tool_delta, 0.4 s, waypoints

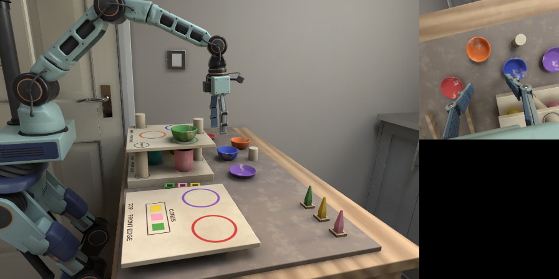R 39 254 987, 5 100 2, 31 0 -95, 86. Base. Camera 366, 1 30 95, 100 -2 0

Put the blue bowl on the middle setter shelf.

R504587538499493507508 B500500500
